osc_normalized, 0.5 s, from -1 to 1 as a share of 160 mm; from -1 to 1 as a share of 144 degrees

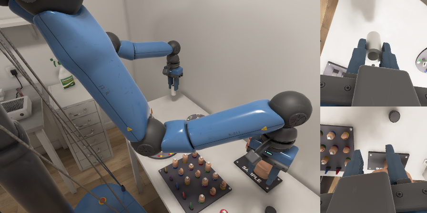R 362 -554 169, 0 0 -100, 0 -100 0, 40. L 645 31 107, 0 0 -100, 9 -100 0, 27. Base. Camera -40 -596 634, 55 60 -58, 71 -70 -5

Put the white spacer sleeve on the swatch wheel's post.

[0.002, 0.000, 0.110, 0.000, 0.000, 0.000, 0.15, -0.002, 0.000, 0.106, 0.000, 0.000, 0.000, 1.00, 0.000, 0.000, 0.000]
